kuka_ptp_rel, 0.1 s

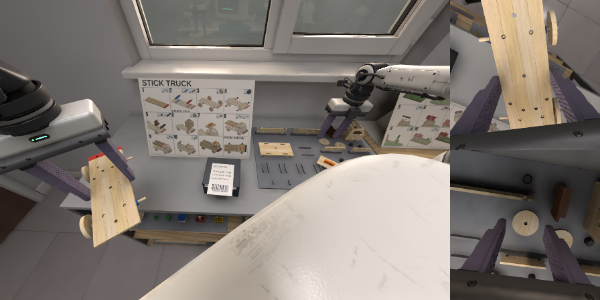R joints 39 100 -59 75 -77 73 11, 291 -683 47, 0 0 -100, -58 -82 0, 56. L joints 119 26 -103 105 -64 84 73, 400 78 216, -1 0 -100, 1 100 0, 72. Torso joints 269. Base. Head -33 49. Camera 136 -43 500, 55 -36 -75, -55 -84 0

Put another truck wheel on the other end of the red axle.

R: PTP_REL {A1 -0.18, A2 -0.02, A3 -0.42, A4 0.11, A5 0.17, A6 -0.60, A7 0.01}
L: GRIP(61.6)
